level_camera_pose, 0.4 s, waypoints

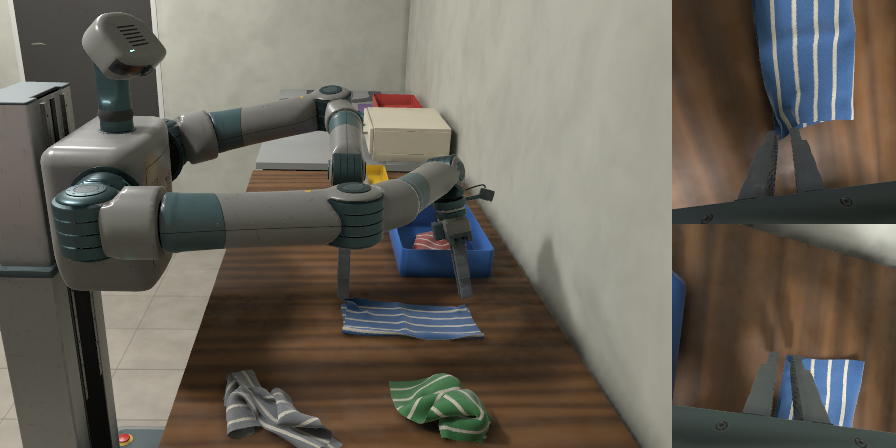R 294 638 1220, 22 95 -22, -1 -22 -98, 18. L 30 640 1208, -1 98 -22, -1 -22 -98, 18. Base. Camera 676, 1 37 93, 100 -2 0
R574659555522595478499478402018 L508660552499598478499478402018 B500500500

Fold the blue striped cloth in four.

R574658556522595480499480402018 L508658553499598481499481402018
